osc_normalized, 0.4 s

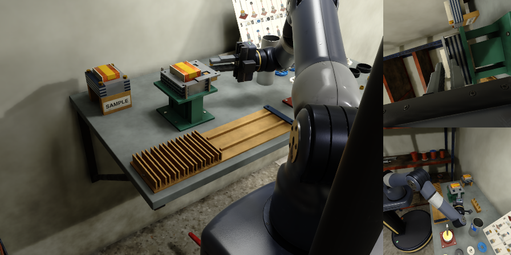R 582 -180 133, 32 95 1, 1 1 -100, 13. Base. Camera -153 405 566, 67 -47 -58, -56 -83 1

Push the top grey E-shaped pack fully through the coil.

[0.030, 0.149, 0.030, -0.018, 0.005, 0.001, 0.77, 0.000, 0.000, 0.000]
